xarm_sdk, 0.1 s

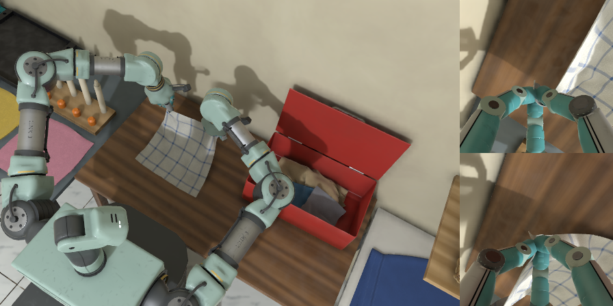R 596 1 140, 29 8 -95, -96 2 -29, 0, tips 0 -7 148, 9 0 148, 1 6 146. L 597 193 139, 29 -9 -95, -53 -85 -8, 0, tips 0 7 148, 5 -3 147, -5 -4 148. Base. Camera -85 -304 1232, 49 18 -85, 49 -87 10
right.set_servo_cartesian([595.8, 1.3, 140.0, -163.0, 5.0, -89.9])
right.set_gripper_position(0)
right.move_thumb(0.0, -6.7, 147.8)
right.move_index(8.9, 0.0, 148.2)
right.move_middle(0.5, 5.8, 146.2)
left.set_servo_cartesian([597.3, 192.6, 139.5, -175.1, -16.9, -33.3])
left.set_gripper_position(0)
left.move_thumb(0.0, 7.5, 147.9)
left.move_index(5.3, -3.3, 147.1)
left.move_middle(-4.8, -4.4, 148.2)
base.move(0.0, 0.0, 0.0)

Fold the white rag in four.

right.set_servo_cartesian([624.7, 0.2, 126.7, -161.9, 4.8, -89.8])
right.set_gripper_position(123)
right.move_thumb(0.0, 12.7, 135.6)
right.move_index(-17.7, -10.6, 129.9)
right.move_middle(18.8, -10.7, 129.9)
left.set_servo_cartesian([626.9, 192.0, 127.2, -174.6, -17.7, -33.5])
left.set_gripper_position(113)
left.move_thumb(0.0, -12.1, 136.5)
left.move_index(-16.4, 9.1, 130.9)
left.move_middle(18.8, 10.9, 130.0)
base.move(-0.2, 0.0, 0.0)
